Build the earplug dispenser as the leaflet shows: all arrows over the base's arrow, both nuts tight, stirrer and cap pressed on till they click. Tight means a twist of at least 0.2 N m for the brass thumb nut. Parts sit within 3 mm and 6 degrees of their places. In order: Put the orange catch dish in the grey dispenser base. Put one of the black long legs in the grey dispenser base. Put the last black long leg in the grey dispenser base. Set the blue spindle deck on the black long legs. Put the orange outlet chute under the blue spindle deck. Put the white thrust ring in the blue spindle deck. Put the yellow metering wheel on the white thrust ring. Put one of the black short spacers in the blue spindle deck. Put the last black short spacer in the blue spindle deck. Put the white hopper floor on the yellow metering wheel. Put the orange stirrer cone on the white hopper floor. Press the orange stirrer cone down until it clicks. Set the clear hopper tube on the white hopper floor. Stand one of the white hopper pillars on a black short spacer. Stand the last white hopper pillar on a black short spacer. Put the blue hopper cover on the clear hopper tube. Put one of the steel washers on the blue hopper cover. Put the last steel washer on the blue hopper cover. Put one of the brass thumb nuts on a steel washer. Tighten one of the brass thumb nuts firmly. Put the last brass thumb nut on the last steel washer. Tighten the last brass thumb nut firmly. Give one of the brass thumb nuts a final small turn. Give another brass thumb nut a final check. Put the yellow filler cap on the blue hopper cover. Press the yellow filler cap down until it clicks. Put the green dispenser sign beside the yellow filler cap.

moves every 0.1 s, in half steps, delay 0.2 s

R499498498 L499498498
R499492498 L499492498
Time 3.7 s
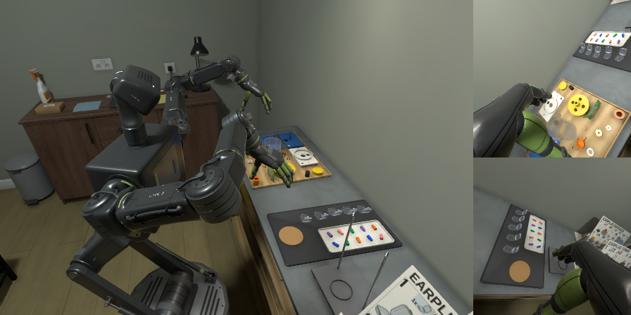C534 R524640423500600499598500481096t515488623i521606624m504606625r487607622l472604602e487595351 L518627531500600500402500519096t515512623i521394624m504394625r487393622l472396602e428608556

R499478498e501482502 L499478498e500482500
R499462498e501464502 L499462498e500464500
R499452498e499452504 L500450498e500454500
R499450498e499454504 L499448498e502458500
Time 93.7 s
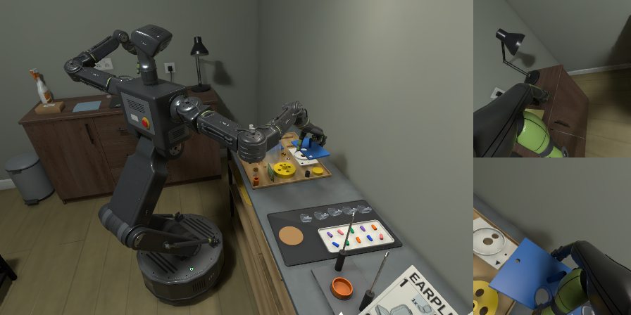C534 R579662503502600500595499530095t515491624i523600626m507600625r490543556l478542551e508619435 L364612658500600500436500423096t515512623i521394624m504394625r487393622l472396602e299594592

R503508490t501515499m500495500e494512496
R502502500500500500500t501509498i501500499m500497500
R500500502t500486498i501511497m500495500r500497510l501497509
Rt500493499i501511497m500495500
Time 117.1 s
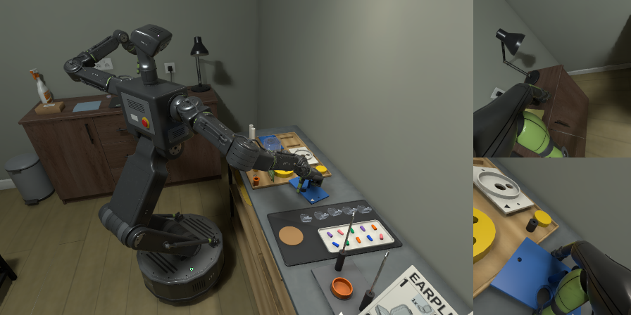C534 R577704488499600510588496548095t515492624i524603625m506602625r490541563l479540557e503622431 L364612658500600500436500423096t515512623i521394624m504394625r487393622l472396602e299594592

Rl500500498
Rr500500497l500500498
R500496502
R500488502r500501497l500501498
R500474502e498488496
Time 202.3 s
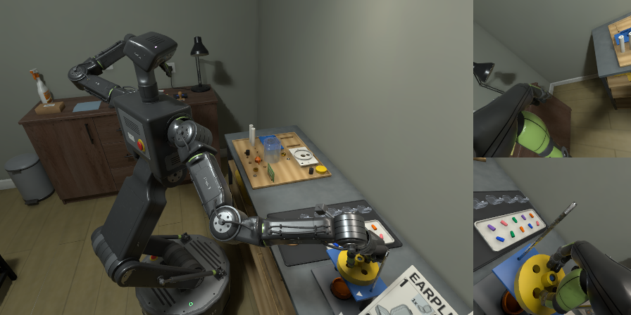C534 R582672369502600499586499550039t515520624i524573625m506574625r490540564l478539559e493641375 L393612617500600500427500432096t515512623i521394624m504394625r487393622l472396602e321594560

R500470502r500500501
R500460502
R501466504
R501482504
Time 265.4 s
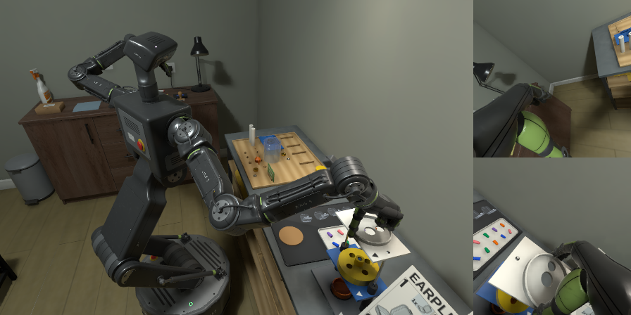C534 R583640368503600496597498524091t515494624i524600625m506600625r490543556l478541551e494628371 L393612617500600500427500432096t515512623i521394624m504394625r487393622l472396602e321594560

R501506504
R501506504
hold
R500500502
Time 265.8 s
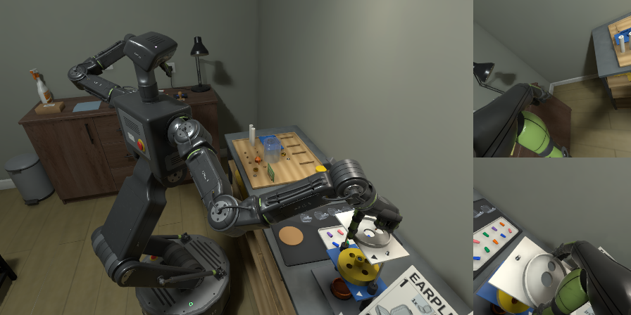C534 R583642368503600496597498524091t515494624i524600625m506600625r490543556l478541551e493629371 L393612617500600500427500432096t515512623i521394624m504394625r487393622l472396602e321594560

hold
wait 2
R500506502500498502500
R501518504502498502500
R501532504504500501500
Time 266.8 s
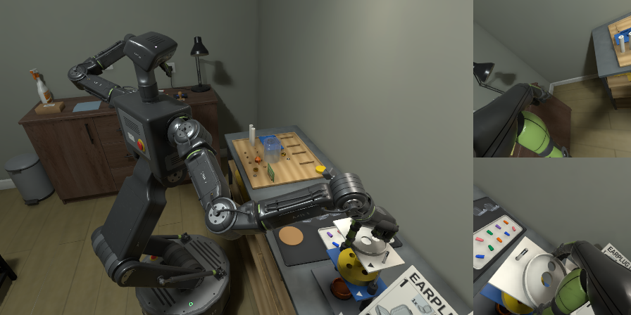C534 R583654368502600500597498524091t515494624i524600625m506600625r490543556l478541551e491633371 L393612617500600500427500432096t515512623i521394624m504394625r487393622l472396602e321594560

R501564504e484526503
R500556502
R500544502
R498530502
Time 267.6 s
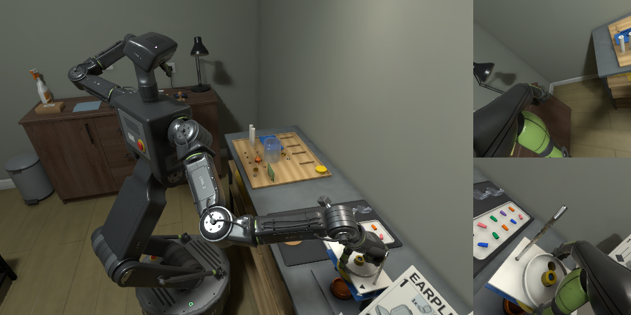C534 R582672368502600500597499524091t515494624i524600625m506600625r490543556l478541551e487639372 L393612617500600500427500432096t515512623i521394624m504394625r487393622l472396602e321594560

hold
Rt500510501i500493501m500496500
Rt501500500i500499500m500499500
Rt500498500i500502500m500502500
Rt500496500i500503500m500504500
Rt500495499i499504500m500505500r500499502l500499501
Ri500504499m500505500r500497503l500498505
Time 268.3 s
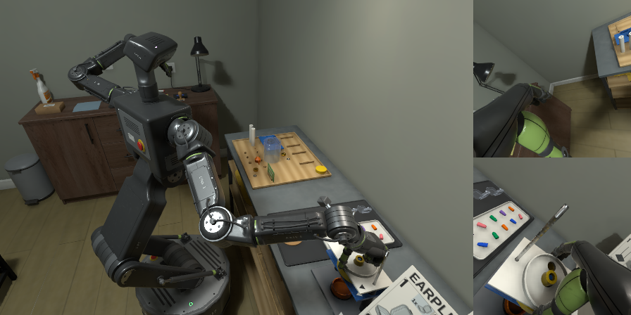C534 R582672368502600500597498524096t514491624i524603625m506603625r490543556l478541551e487639372 L393612617500600500427500432096t515512623i521394624m504394625r487393622l472396602e321594560

Rt501498500m500502500r500498506
Rr500499504
Ri500501500r500500503
Ri500502499r500501504l501500502
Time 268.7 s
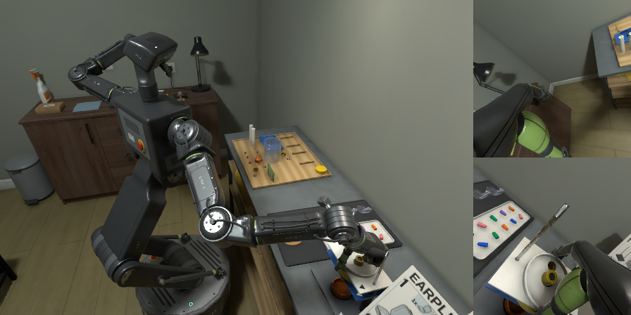C534 R582672368502600500597499524096t515487623i524604625m506607625r490540560l478539555e487639372 L393612617500600500427500432096t515512623i521394624m504394625r487393622l472396602e321594560

Rt500501500
hold
R500494502r500500502l500500502
R500484502
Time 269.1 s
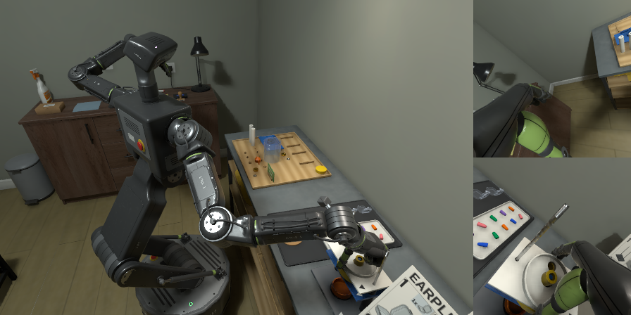C534 R582672368502600500597499524096t515487623i524606624m506606625r490541564l479539557e487639372 L393612617500600500427500432096t515512623i521394624m504394625r487393622l472396602e321594560

R500474502r500499501l500500502
R500466502
R501470504
hold
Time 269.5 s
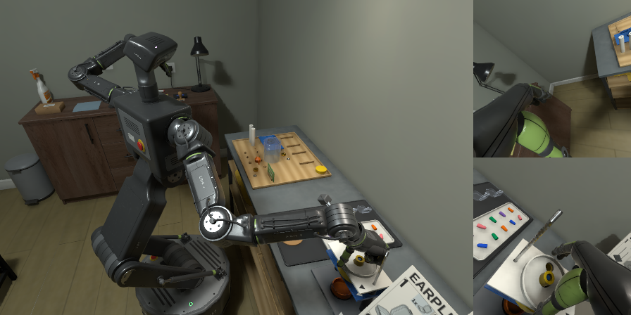C534 R582667368502600500597499524096t515488623i524606624m506606625r490541566l479539559e487638371 L393612617500600500427500432096t515512623i521394624m504394625r487393622l472396602e321594560

hold
hold
hold
hold
R500500500
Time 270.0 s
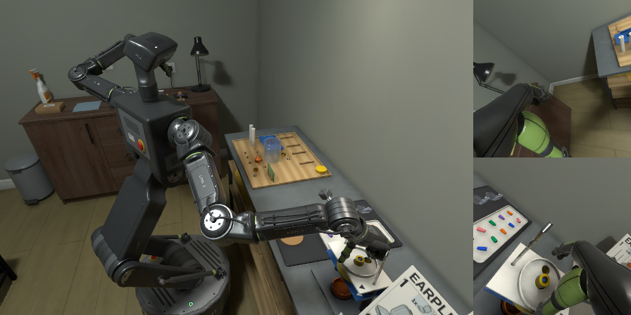C534 R582666368502600500597499524096t515488623i524606624m506606625r490540566l479539560e487637371 L393612617500600500427500432096t515512623i521394624m504394625r487393622l472396602e321594560

hold
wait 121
R489490504500496500500t500514502i500484502m500489500
R477480506500492498500t500515502i500483502m500488500
R463470507500486498500i500485501m500488500
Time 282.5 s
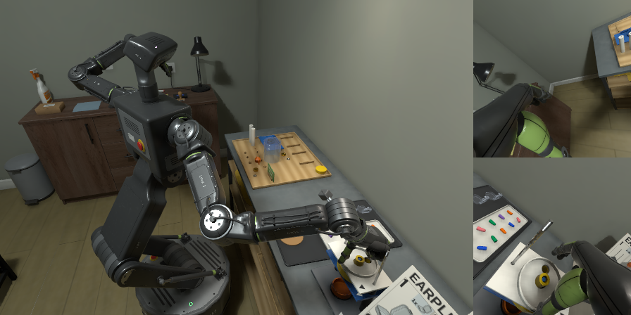C534 R581665368502600500597499525096t515490623i524603625m506604625r490540566l479539560e487637371 L393612617500600500427500432096t515512623i521394624m504394625r487393622l472396602e321594560

R451462509500482498500i500490500m500488500
R437454512500480498500t500506500i500490500m500488500e464512494
R428448515500476498500i500489500m500488500
R419444521500472498500t500500498i500496500m500490500
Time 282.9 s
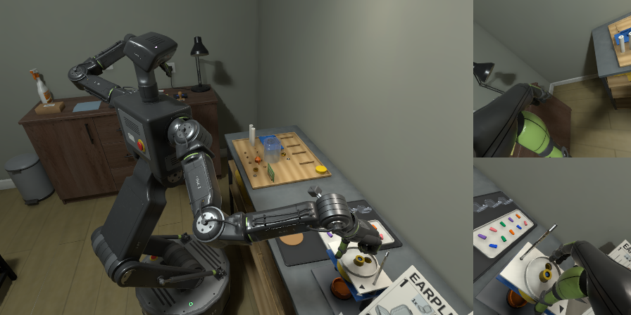C534 R571658370504600500593497536066t515505627i524584626m506587625r490540566l479539560e480639369 L393612617500600500427500432096t515512623i521394624m504394625r487393622l472396602e321594560

R416444528499468496500t500506499i500496500m500495500
R423456543499466496500t500505500i500499500m500499500
R434476559500464498500t500504500i500496500m500499500l500500499e474518505
R451500576500462498500t500503500i500499500l501500500
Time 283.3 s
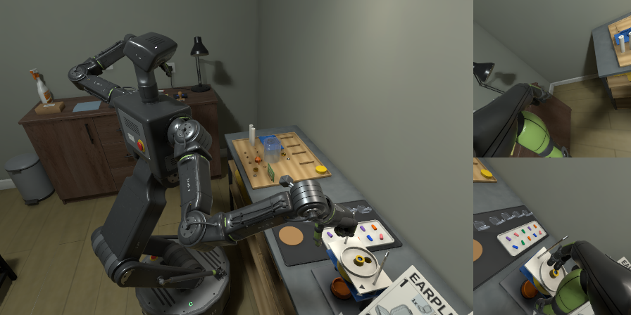C534 R556648374507600500584494554055t515509625i524578626m506579625r490540566l479539560e470640368 L393612617500600500427500432096t515512623i521394624m504394625r487393622l472396602e321595560

R466518590500462498500t500504500m500498500
R476530598500464498500t500504500
R478534602502464498500t500503500i500499500m500498500e494530513
R480534599502466498500t500502500i500501500m500499500e501528514
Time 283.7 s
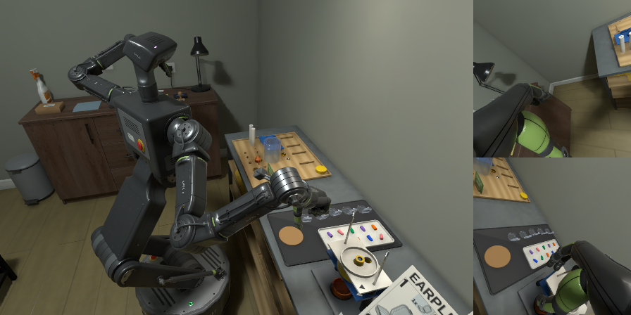C534 R545650393509600501564493576048t515514625i524577626m506578625r490540566l479539559e467645370 L393612617500600500427500432096t515512623i521394624m504394625r487393622l472396602e321594560

R482536599501466496500m500501500e500524512
R482536599501464496500m500501500e506518511
R480536601499464496500e512516510
R482534599499466496500e518512509
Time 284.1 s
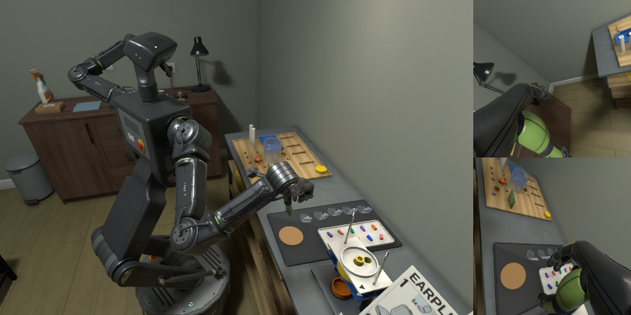C534 R541656412511599503545492589046t515516625i524577626m506577625r490540566l479539559e467651373 L393612617500600500427500432096t515512623i521394624m504394625r487393622l472396602e321594560

R483534597501466496500e521508506
R483536597501464496500e530504507
R482536599501464496500e538502509
R484534599499466496500e548496507
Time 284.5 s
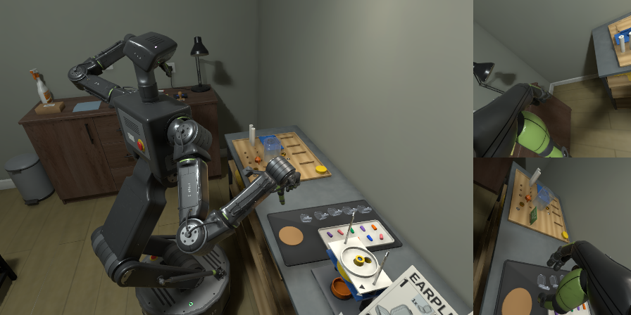C534 R536665436513599506517492598047t515516625i524577626m506578625r490540566l479539559e472652374 L393612617500600500427500432096t515512623i521394624m504394625r487393622l472396602e321594560

R484532601499466496500e558490507
R486528600501466496500e569482512
R488524602501466496500e585458509
R489522604501466496500e607416507
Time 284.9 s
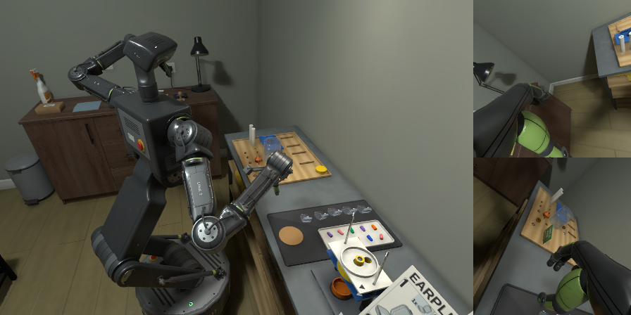C534 R533672454514599508494493600047t515516625i524578626m506578625r490540566l479539559e485650376 L393612617500600500427500432096t515512623i521394624m504394625r487393622l472396602e321594560

R489520604501468496500e626376519
R491518593499470496500e625362538
R491516585500474498500e616360564
R492518589502472498500e611368593
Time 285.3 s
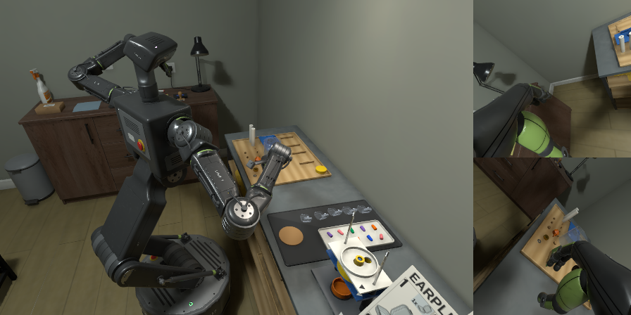C534 R530676476514598511470494595047t515516625i524578626m506578625r490540566l479539559e510626380 L393612617500600500427500432096t515512623i521394624m504394625r487393622l472396602e321594560

R494518597501470496500e600402620
R491518603501468496500e583452631
R489518606501468496500e566492626
R490520608501466496500e554510624
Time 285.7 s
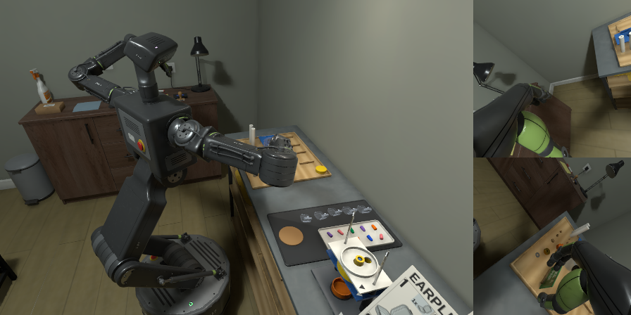C534 R527681498513598513447496585047t515516625i524578626m506578625r490540566l479539559e532605404 L393612617500600500427500432096t515512623i521394624m504394625r487393622l472396602e321595560

R487520606501466496500e541514625
R487518606501468496500e529516625
R489516604501468496500e518522619
R488516600502468498500e508528610
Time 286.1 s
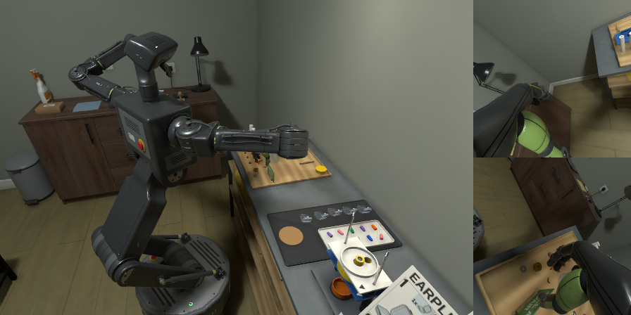C534 R525685518513598516430498571047t515516625i524578626m506578625r490540566l479539559e541607430 L394612617500600500427500432096t515512623i521394624m504394625r487393622l472396602e321594560

R490516589502472498500e501530602
R493518574501476496500e492528591
R495520560501480496500
R498518543502486498500
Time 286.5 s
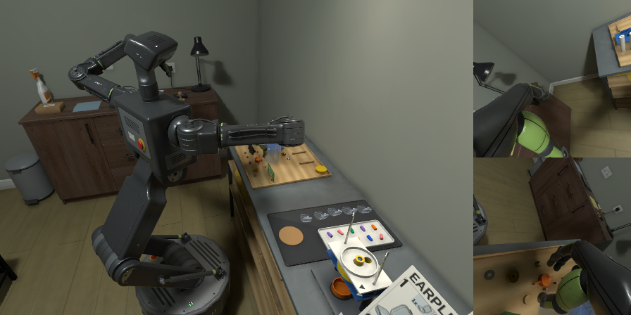C534 R523689539511598518416499553047t515516625i524578626m506578625r490540566l479539559e542613453 L393613618500600500427500432096t515512623i521394624m504394625r487393622l472396602e321594560

R502520522500492500500
R503514507500496500500
R502506500
hold
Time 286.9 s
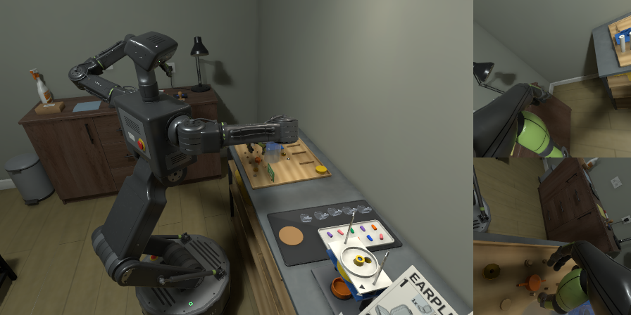C534 R522694547510598519411500545047t515516625i524578626m506578625r490540566l479539559e540618461 L393613618500600500427500432096t515512623i521394624m504394625r487393622l472396602e321594560

hold
hold
hold
R501498496
hold
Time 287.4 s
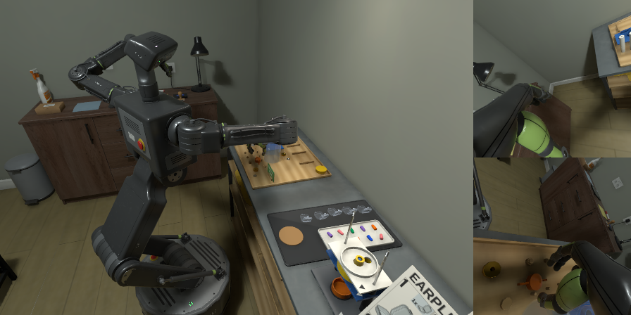C534 R523694547510598519411500545047t515516625i524578626m506578625r490540566l479539559e540618461 L393613618500600500427500432096t515512623i521394624m504394625r487393622l472396602e321594560

hold
hold
R499510496
R501524496
R501536496
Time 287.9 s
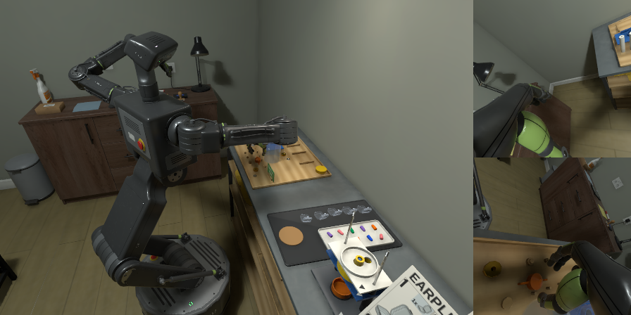C534 R523694547510598519411500545047t515516625i524578626m506578625r490540566l479539559e540619460 L393613618500600500427500432096t515512623i521394624m504394625r487393622l472396602e321594560

R500540498
R500534498
R500522498e497510507
R500510498e499500504
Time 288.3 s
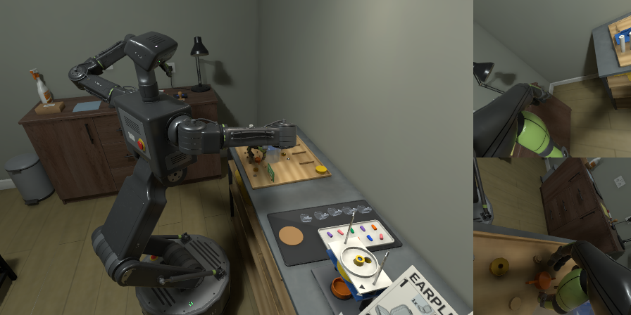C534 R523702547510598519411500545047t515516625i524578626m506578625r490540566l479539559e539624461 L394613618500600500427500432096t515512623i521394624m504394625r487393622l472396602e321594560

R500502498
hold
hold
Rt500505500i500494500m500495500
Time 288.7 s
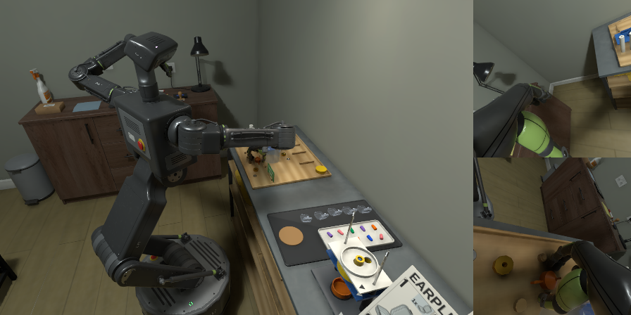C534 R523704547510598519411500545046t515516625i524577626m506578625r490540566l479539559e539624462 L393613617500600500427500432096t515512623i521394624m504394625r487393622l472396602e321595560

hold
Rt500505500m500495500
Rt500505500i500494500m500495500
Rt500505500i500494500m500495500
Rt500505500i500493500m500495500
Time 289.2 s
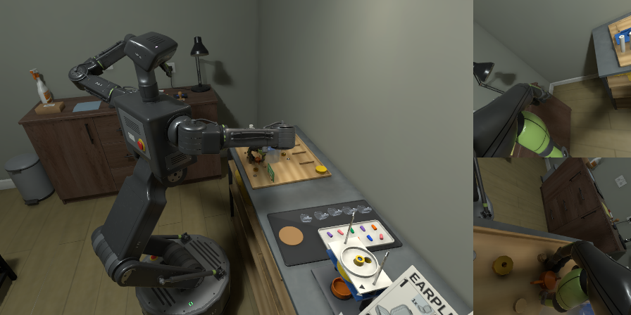C534 R522704547510598519411500545037t515521625i524573626m506572625r490540566l479539559e539624462 L393613618500600500427500432096t515512623i521394624m504394625r487393622l472396602e321595560

Rt499505500i500493500m500495500
Rt499501500i500493500m500499500
Ri500492499
Rt500503499i500496499m500498499
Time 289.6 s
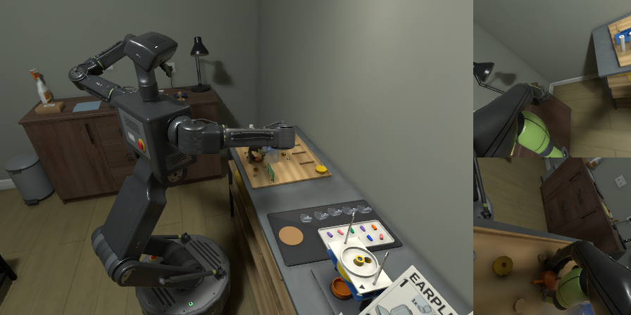C534 R522704547510598519411500545028t515525625i524567626m506568626r490540566l479539559e539624462 L393613617500600500427500432096t515512623i521394624m504394625r487393622l472396602e321595560

Rt502522494i499490497m500490497r500500499l500500499
Rt505539485i497483494m499482493r500500497l500500497
Rt507548476i496476490m499477489
Rr500500497
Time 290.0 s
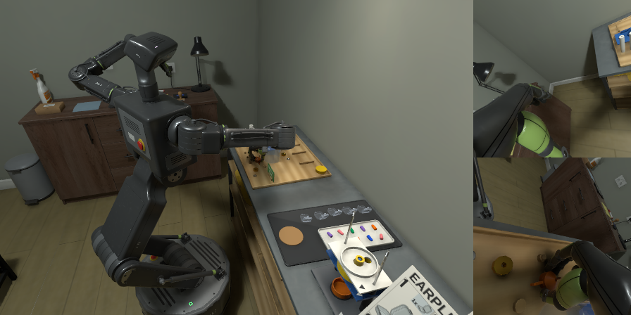C534 R522704547510598519411500545025t515526625i524564626m506567625r490540565l479539559e539624462 L393613617500600500427500432096t515512623i521394624m504394625r487393622l472396602e321595560

Ri496475489m499476488r500500497l501500498
Rl501501498
Rr500500497l501501498
Rt504540480i498476490m507479490r500500497l500500498
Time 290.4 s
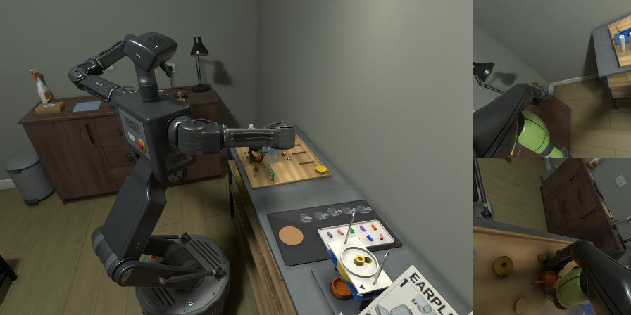C534 R523704547510598519411500545020t516529624i522563625m498565625r491540561l479539555e539624462 L393613617500600500427500432096t515512623i521394624m504394625r487393622l472396602e321595560

Rt503541479m507478489l500500498
R499494496t502543477i497475489m507477488r499501497l500500498
R499484496i493478491l500501498
R501466496t502541480i491483492m503476488
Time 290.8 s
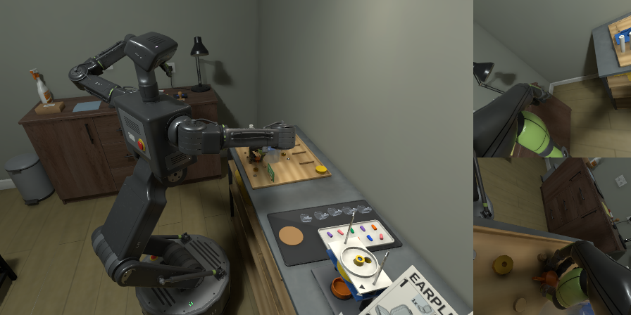C534 R523704547510598519411500545018t517529624i529559624m502566625r491540558l479540553e539624462 L393613618500600500427500432096t515512623i521394624m504394625r487393622l472396602e321595560

R499450496t500529487i493494497m508474487r500501498l500501499
R497436496t502521491i496494497m507468484l500501499
R497422496t504519491i499494499m495482493r500502499e506452489
R501408492t506520490i498490497m497490497e507444482
